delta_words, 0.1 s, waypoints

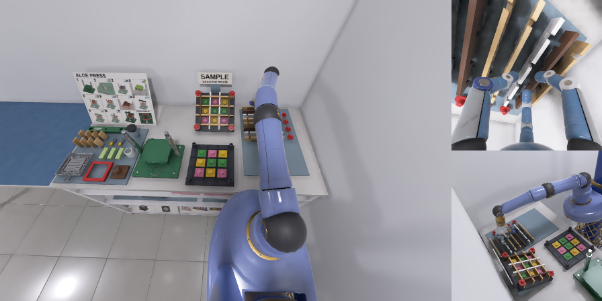R 220 655 724, 1 99 13, -1 -13 99, 33, tips 0 -24 147, 21 12 146, -21 12 147. Base. Head 1 57. Camera 735, 0 84 54, 100 0 0

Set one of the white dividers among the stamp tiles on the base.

R right 4 down 6 away 6 tipaway 1 open 1i499500500m500500500 B500500500 E496498
